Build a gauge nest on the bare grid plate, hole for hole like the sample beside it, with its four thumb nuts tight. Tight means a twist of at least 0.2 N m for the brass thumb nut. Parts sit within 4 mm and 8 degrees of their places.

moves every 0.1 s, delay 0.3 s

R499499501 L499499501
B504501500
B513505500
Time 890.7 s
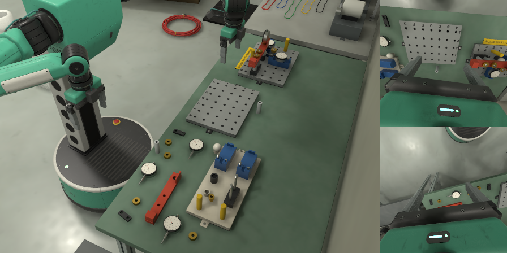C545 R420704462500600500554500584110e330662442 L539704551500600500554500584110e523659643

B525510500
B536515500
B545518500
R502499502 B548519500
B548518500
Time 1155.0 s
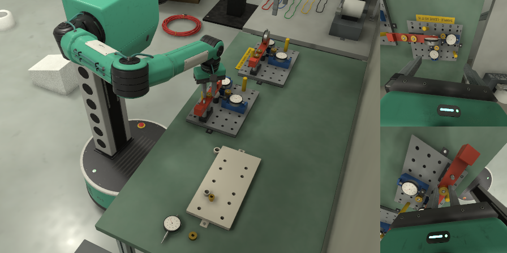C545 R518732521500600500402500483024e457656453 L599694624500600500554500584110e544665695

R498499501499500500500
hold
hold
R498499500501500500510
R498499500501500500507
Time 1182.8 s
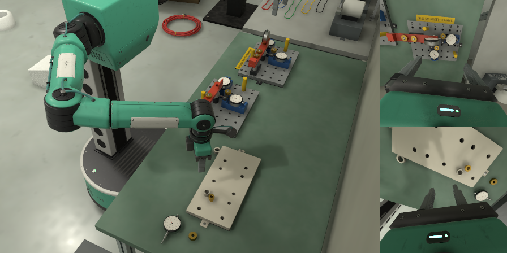C545 R507735435499600500516501401046e414667432 L599694624500600500554500584110e544665695

R494512449500494500500
R494512451499495500500e513506503
R495512455499496499500
R495512462499496499500
R496513472499497500500
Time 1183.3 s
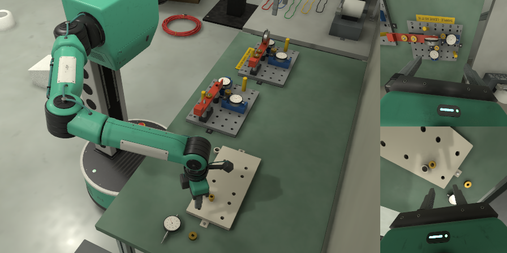C545 R503742406499600501527501404046e415672432 L598694624500600500554500584110e544665695

R498512483499498500500
R499510492
hold
R499500500
hold
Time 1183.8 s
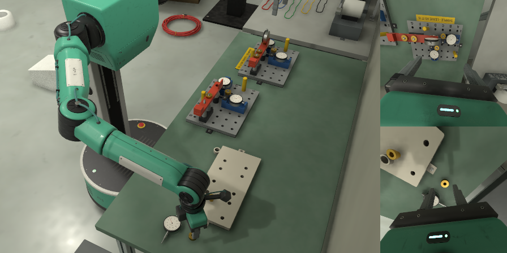C545 R500750388499600500533501406046e421676433 L599694623500600500554500584110e544665695

hold
hold
hold
R499499501
R500499502
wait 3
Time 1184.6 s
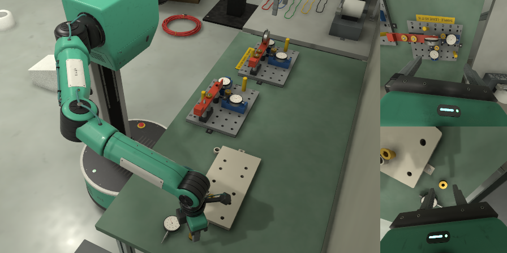C545 R500751387499600500533500406046e421677433 L599694624500600500554500584110e544665695

R498505501
R498511501
R498515500
R499515500
R499511501
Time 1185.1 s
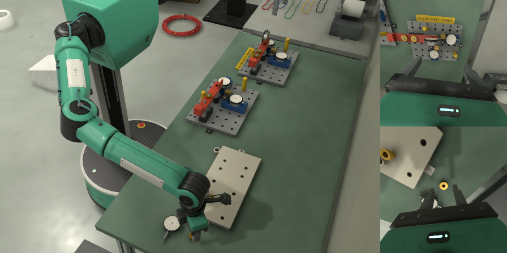C545 R500753387499600500533500406046e421677433 L599694624500600500554500584110e544665695

R499507501
hold
hold
R500499501500500500468
hold
